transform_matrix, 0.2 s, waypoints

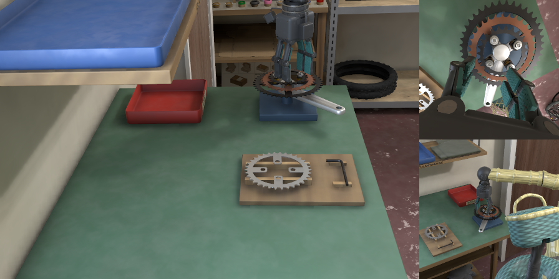R 673 -378 132, 0 0 -100, -91 -42 0, 61. Camera 1052 818 667, -11 -86 -51, -99 16 -6
matrix: 0.416 -0.910 -0.002 0.673 -0.910 -0.416 0.000 -0.378 -0.001 0.002 -1.000 0.132; gripper: 0.061

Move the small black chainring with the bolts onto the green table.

matrix: 0.079 -0.997 -0.002 0.674 -0.997 -0.079 0.001 -0.400 -0.001 0.002 -1.000 0.131; gripper: 0.101
